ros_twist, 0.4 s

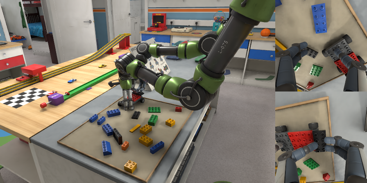R 660 32 54, 0 0 -100, 13 -99 0, 15, tips 0 -16 130, 12 15 131, -12 15 131. L 609 175 56, -4 4 -100, 79 -61 -6, 71, tips 0 44 145, 12 -44 147, -12 -44 147. Base. Camera -46 802 533, 62 -67 -41, -74 -67 -3

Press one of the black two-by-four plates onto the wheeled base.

right_twist: {linear: {x: 0.000, y: 0.002, z: -0.009}, angular: {x: 0.00, y: 0.00, z: 0.00}}
right_gripper: {position: 0.000}
right_thumb: {thumb_x: 0.000, thumb_y: 0.000, thumb_z: 0.000}
right_index: {index_x: 0.000, index_y: 0.000, index_z: 0.000}
right_middle: {middle_x: 0.000, middle_y: 0.000, middle_z: 0.000}
left_twist: {linear: {x: 0.000, y: 0.000, z: 0.000}, angular: {x: 0.00, y: 0.00, z: 0.00}}
left_gripper: {position: 0.073}
left_thumb: {thumb_x: 0.000, thumb_y: 0.001, thumb_z: 0.003}
left_index: {index_x: 0.000, index_y: 0.000, index_z: 0.000}
left_middle: {middle_x: 0.000, middle_y: 0.000, middle_z: 0.000}
cmd_vel: {linear: {x: 0.000, y: 0.000}, angular: {z: 0.000}}
